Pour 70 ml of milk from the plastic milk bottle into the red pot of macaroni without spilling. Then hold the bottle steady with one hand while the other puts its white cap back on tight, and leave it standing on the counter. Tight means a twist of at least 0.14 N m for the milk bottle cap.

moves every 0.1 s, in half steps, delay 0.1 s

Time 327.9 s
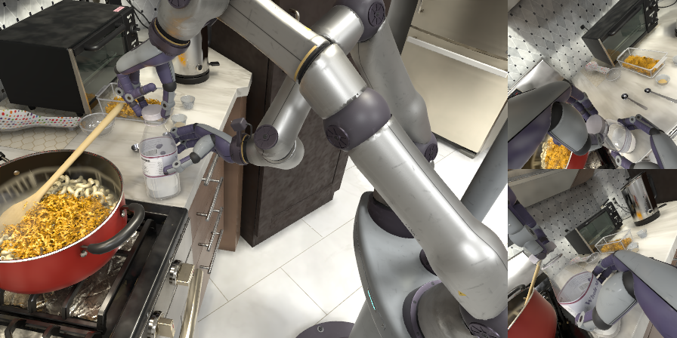C539 R458621405412535468466500594061t517509637i526587638m505586638r485585634 L456590404504600498594495465033t516473637i525423638m505423639r489473571

Ri501494499r499499500
Ri501494499r499499500
L502502500
Rt501510500i501495500r499499500 L502502500500500502500
Rt501509500i501496500m499496499r499499500 L502500500500500504500
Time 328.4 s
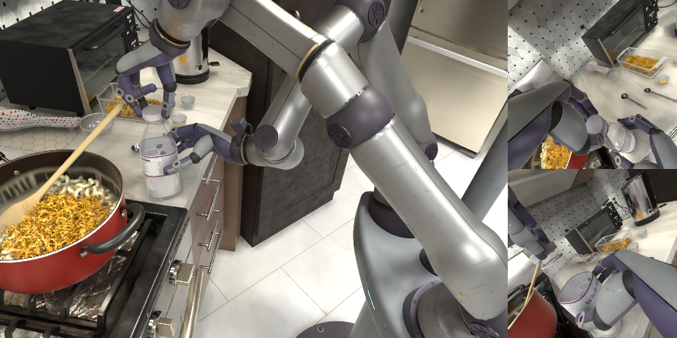C539 R458621404412535468466500594061t517509637i526587638m505586638r485585634 L456590404504600498594496465033t516473637i525423638m506424639r489473571

Ri501496500r499499500 L500500500498500504500
Rt501509500i501496500m500497499r499500500 L502500500498500506500
Ri501496500r499500500 L502500502500500506500
Rt501511500i501495500r499499500 L502500500t503477494i499512496m500513495
Rt502512499i501494499m500495499r499499500 L500502500500500504500t503481495i499511497m500511496
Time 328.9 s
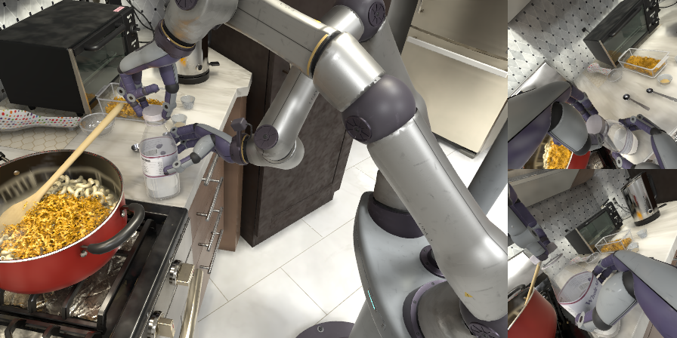C539 R458621405412535468466500594062t517509637i526587638m506587638r485585634 L456590404500600497594499465033t516473637i525423638m506424639r489473571

Rt501513499i501494499r499499500 L502502500500500506500t502484497i500509498m500510497r500500499
Ri501494499r499499500 Lt502483496
Rt501511500i501494500r499499500 L500504500500500504500t502480495i499510497m500511496
Rt501510500i501496500m499496499r499499500 L500504500t502478494i499512497m500512496
Rt501508500i501496500r499499500 L500506500t502477494
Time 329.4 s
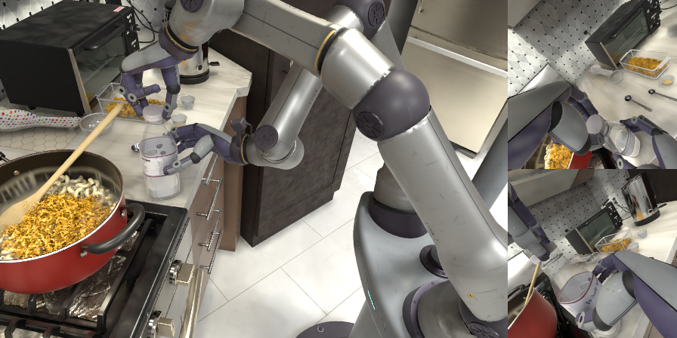C539 R458621404412535468466500594061t517509637i526587638m506587638r485585634 L457590403495600497594503465033t517473637i525424637m506424639r489473570

Ri501496500r499499500 Lm500513495
Ri501496500m500497499r499499500
Rt502509500i501496500r499499500
Rt502510500i501495500r499499500
Ri501495500m500496500r499499500
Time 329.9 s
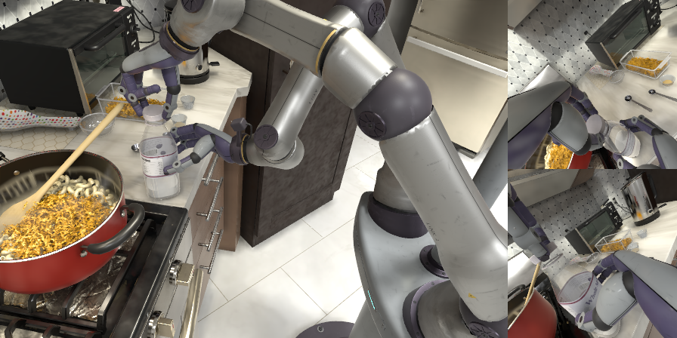C539 R458621405412535468466500594062t517509637i526588638m505587637r485585634 L457590404495600497594503465033t517473637i525424637m506424639r489473570

Rt502512499i500494499m500495499r499499500
Rt502512500i501494499r499499500
Rt502511500i501495499r499499500
Rt502510500i501495500m500496499r499499500
Rt501509500i501496500r499499500 L500506500500498500500
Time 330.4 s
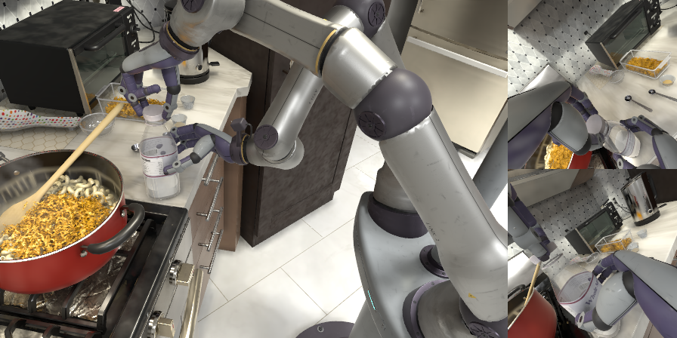C539 R458621405412535468466500594062t517509637i526587638m506586638r485585634 L457590404495600497594503465033t517473637i525424637m506424639r489473570

Ri501496500r499499500 L500508500500494500500
Ri501496500r499499500 L500508502500492500500
Rt502511500i501495500r499499500 L498508502500492500500
Ri501495499r499499500 L498508502500490500500
Ri501495499r499499500 L500508500500490500500
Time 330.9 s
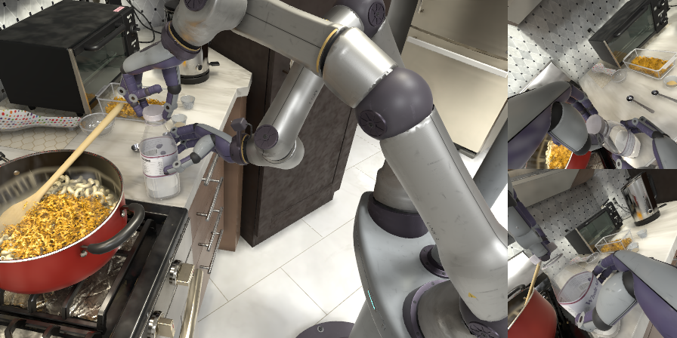C539 R458621405412535468465500594062t517509637i526587638m505587638r485585634 L457590404495600497596504472033t516473637i525424637m505424639r489473570

Ri501495499r499499500 L500508500500490500500
L498508500500490500500
Rt502512500i501495500r499499500 L498508502500490500500
Ri501494500r499499500 L498508502498490500500
Ri501494500r499499500 L500508502498490500500
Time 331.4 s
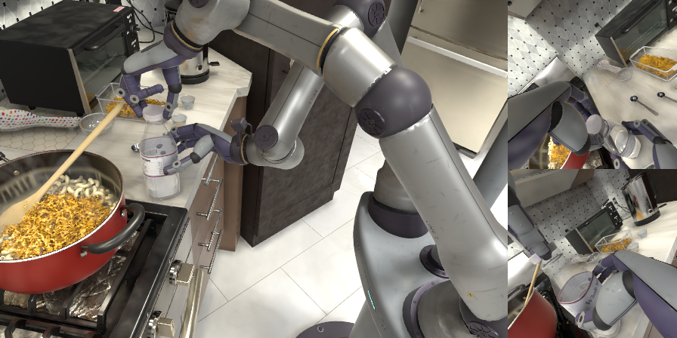C539 R458621405412535468465500594061t517509637i526588638m505587638r485585634 L457590404495600497598504480033t516473637i525424637m506424639r489473570

Ri501494499r499499500 L500510502500490500500
L498508502500492500500
L498508502500492498500t505477494
L500510502500490500500
Ri501494500r499499500 L500508502500490500500
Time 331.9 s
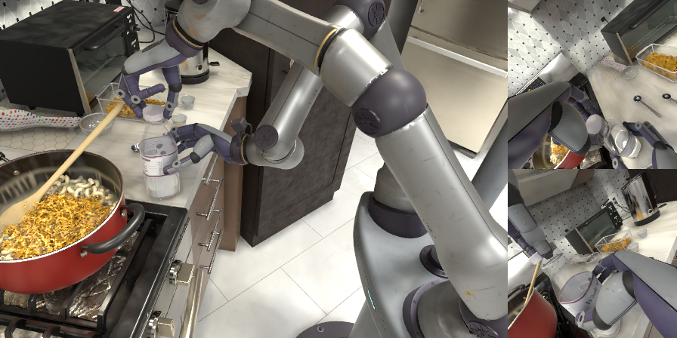C539 R458621405412535468466500594061t517509637i526587637m505587638r485585634 L457590404496600497599504489033t516473637i525424637m506424639r489473570

L498508502500490500500
L498510500500490500500
L500508500500492500500
hold
L498510502
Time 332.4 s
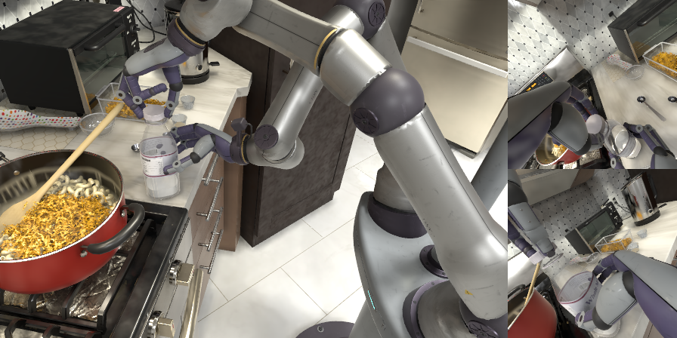C539 R459621405412535468465500594061t517509637i526587638m506587638r485585634 L457590404496600497600504495033t517473637i525423637m506424639r489473570

hold
hold
L498504502498502498500
L498500502498504500500
L500496500500508502500
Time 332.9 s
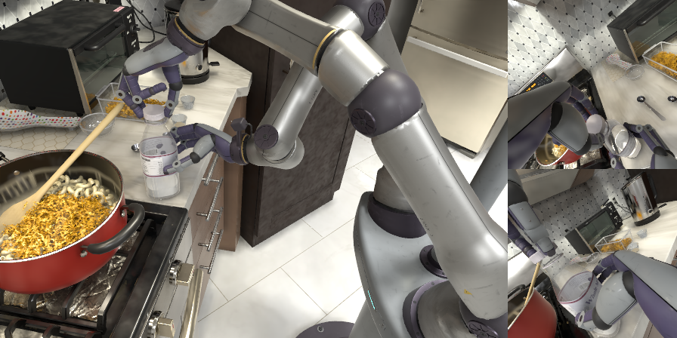C539 R458621405412535468466500594061t518510637i526588638m506587638r485585634 L456590404496600496600504494033t518473637i525423637m505424639r489473570

L500494498502512502500
L500494498502516506500t500480495i499511497m500511496
L502496500500520508500t499484496i500509498m500508497
L502498500500524508500t499483496m500509497
L500500500500522508500t499484496
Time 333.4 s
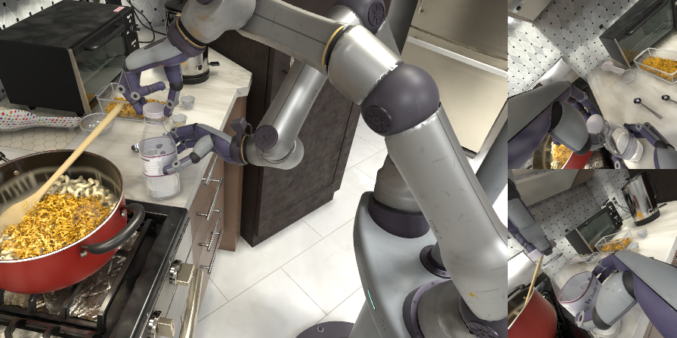C539 R458621405412535468466500594061t518509637i526588638m506587638r485585634 L457589404490599497597509477033t518474637i525423637m506424638r489473570

Rt499511499i501494499r499499500 L500498498502518508500t500483496
Ri501494499r499499500 L502500500502516506500t500481496i500510498m500510497
Ri501494500r499499500
Ri501494500r499499500
Rt500510500i501495500r499499500 L500500498500500500500
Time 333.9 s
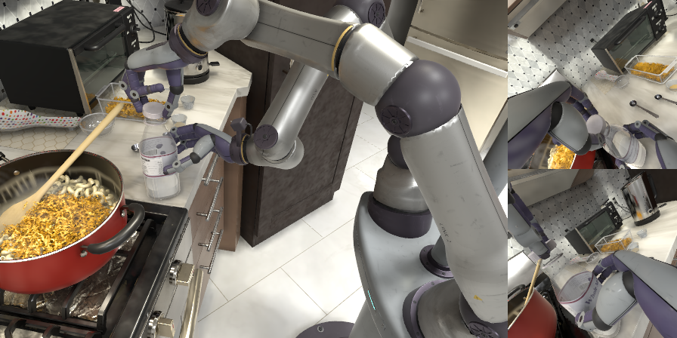C539 R458621404412535468466500594061t517509637i526588638m505587637r485585634 L457589404486599500593513467033t517474637i525424637m506424639r489473570

Rt500508500i501495500r499499500
Ri501496500r499499500
Ri501496500r499499500
Rt500509500i501495500r499499500
Rt500510499i501495499r499499500
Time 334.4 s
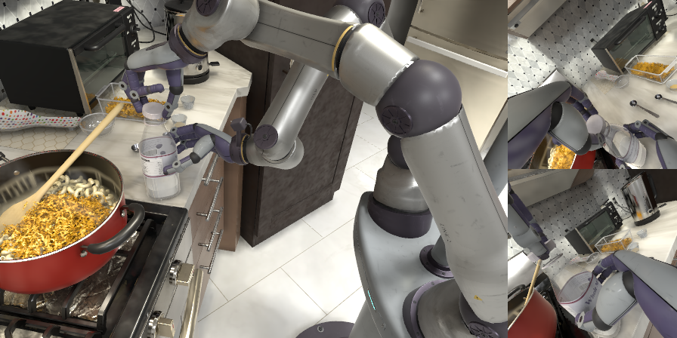C539 R458621405412535468466500594062t517509637i526588638m505587637r485585634 L457589404486599500593513467033t517474637i525424638m505424639r489473570

Ri501494499r499499500
Ri501495499r499499500 L500502500
Rt501510500i501495500r499499500 L500504500
Rt501509500i501496500m499497499r499499500 L500506500
Rt500507500i501497500r499499500
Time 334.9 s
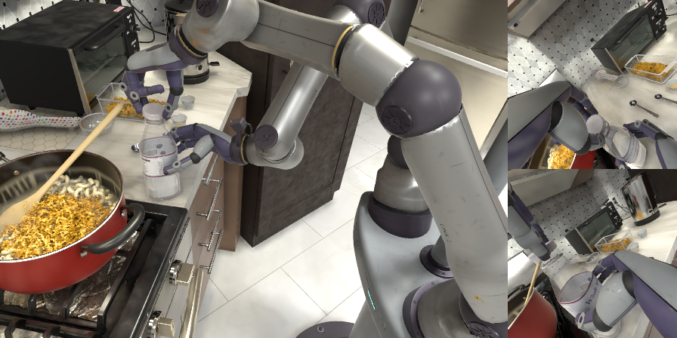C539 R458621405412535468466500594062t517509637i526587638m505587637r485585634 L457590404485599500593514467033t517474637i525424638m506424639r489473570

Rt500506500i501497500r499499500 L498504500
Ri501497500m500497500r499499500 Lt501479494i500510497m500512495
Rt501508500i500496500r499499500 L498504502t501477493i499512497m500513495
Rt501510500i500495499r499499500 L496504502
Ri500495499r499499500
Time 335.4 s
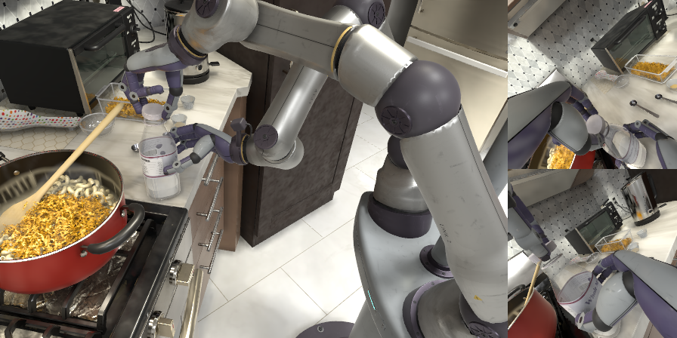C539 R458621405412535468466500594063t517508637i526588638m505587638r485585634 L456590404486599500593513467033t517474637i525424637m506424639r489473570

Ri500495500m500496499r499499500
Ri500495500r499499500
L498506500
hold
hold
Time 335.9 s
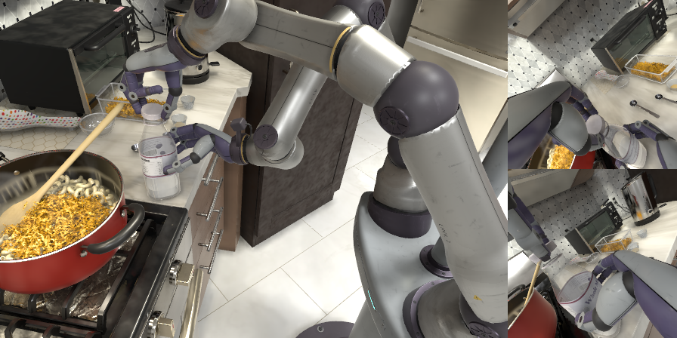C539 R458621404412535468466500594062t517509637i526588638m505587638r485585634 L456590404486599500593513467033t516474637i525424637m505424639r489473570

L500506502
Rt500508500i500495499r499499500
Ri500495499r499499500
Ri500496500r499499500 L498506500
Rt500509500i500495500r499499500
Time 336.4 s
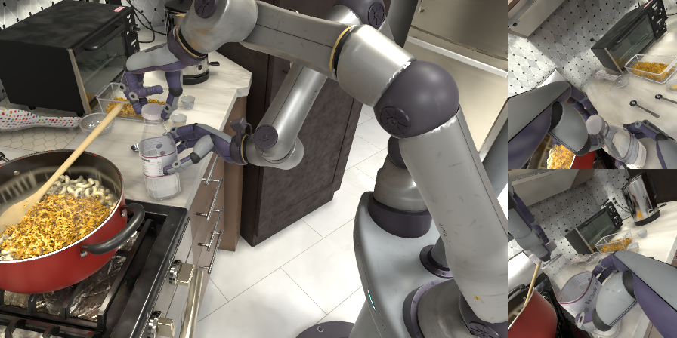C539 R458621405412535468466500594062t517508637i526588638m506587638r485585634 L456590404486599500593513467033t516474637i525424637m506424639r489473570

Ri500495500r499499500
Rt500510500i500495500r499499500
Ri500495500r499499500
Ri500495499r499499500
L500502500500500502500
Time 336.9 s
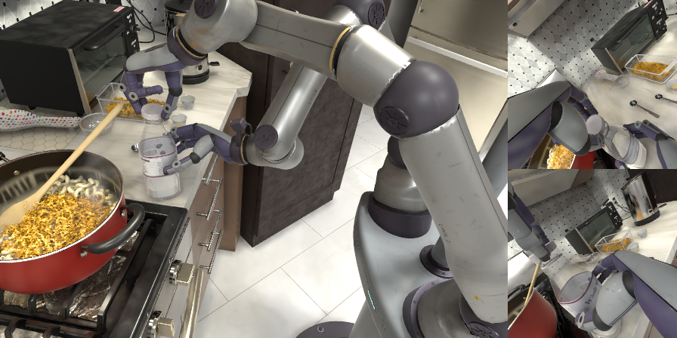C539 R458621404412535468466500594062t517509637i526588638m506587638r485585634 L456590404486599500593513467033t516474637i525424637m506424639r489473570

L500500500
L500498502500500502500
L500496502
L502498500
Rt500510500i500495500 L504498498
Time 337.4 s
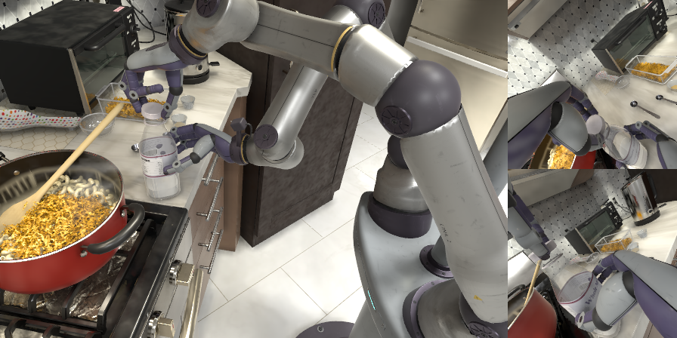C539 R458621405412535468466500594062t517509637i526588638m506587638r485585634 L456589404484599500593515467033t516474637i525424637m506424639r489473570

Ri500495500 L506500498
Ri500495500
Ri500494500r499498500 L502502500
L500504500
L500504500
